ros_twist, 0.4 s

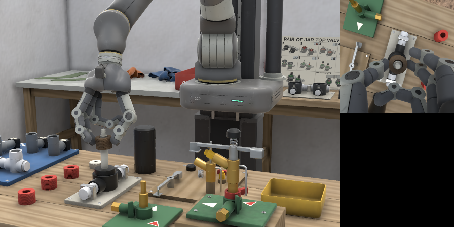R 586 -134 142, 36 7 -93, 19 -98 0, 33, tips 0 -28 176, 30 32 178, 0 28 181, -30 -25 119. Camera 1680 458 456, -91 -35 -21, -36 93 -1

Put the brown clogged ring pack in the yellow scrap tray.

twist: {linear: {x: -0.005, y: 0.022, z: 0.138}, angular: {x: 0.00, y: 0.00, z: 0.00}}
gripper: {position: 0.018}
thumb: {thumb_x: 0.000, thumb_y: 0.000, thumb_z: 0.000}
index: {index_x: 0.000, index_y: 0.000, index_z: 0.000}
middle: {middle_x: 0.000, middle_y: 0.000, middle_z: 0.000}
ring: {ring_x: 0.000, ring_y: 0.000, ring_z: 0.000}
